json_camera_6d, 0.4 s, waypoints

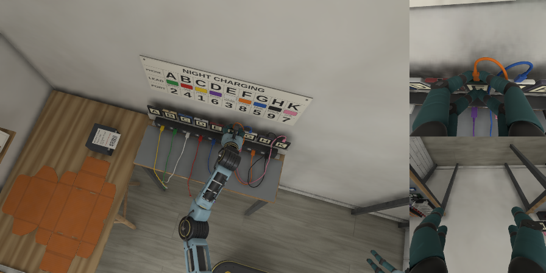R 657 447 1082, 16 -25 96, -96 -26 9, 112, tips 19 -66 131, 19 66 131, -19 66 131, -19 -66 131. L 124 -25 1318, 15 -51 85, 97 25 -2, 5, tips 19 8 129, 19 -13 131, -19 -5 130, -19 5 130. Base. Camera 2227, 0 -33 -94
{"right": {"position": [0.657, 0.447, 1.082], "rotation": [-0.228, 0.933, 0.278, -0.960, -0.263, 0.094], "gripper": 0.112, "thumb": [0.019, -0.066, 0.131], "index": [0.019, 0.066, 0.131], "middle": [-0.019, 0.066, 0.131], "ring": [-0.019, -0.066, 0.131]}, "left": {"position": [0.124, -0.025, 1.318], "rotation": [0.201, -0.824, -0.529, 0.968, 0.250, -0.021], "gripper": 0.005, "thumb": [0.019, 0.008, 0.129], "index": [0.019, -0.013, 0.131], "middle": [-0.019, -0.005, 0.130], "ring": [-0.019, 0.005, 0.130]}, "base": [0.000, 0.000, 0.000]}

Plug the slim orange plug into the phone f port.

{"right": {"position": [0.657, 0.446, 1.082], "rotation": [-0.228, 0.934, 0.276, -0.960, -0.262, 0.094], "gripper": 0.112, "thumb": [0.019, -0.066, 0.131], "index": [0.019, 0.066, 0.131], "middle": [-0.019, 0.066, 0.131], "ring": [-0.019, -0.066, 0.131]}, "left": {"position": [0.124, -0.023, 1.329], "rotation": [0.202, -0.831, -0.519, 0.968, 0.250, -0.023], "gripper": 0.000, "thumb": [0.019, -0.014, 0.117], "index": [0.019, 0.022, 0.108], "middle": [-0.019, 0.026, 0.106], "ring": [-0.019, -0.026, 0.106]}, "base": [0.000, 0.000, 0.000]}
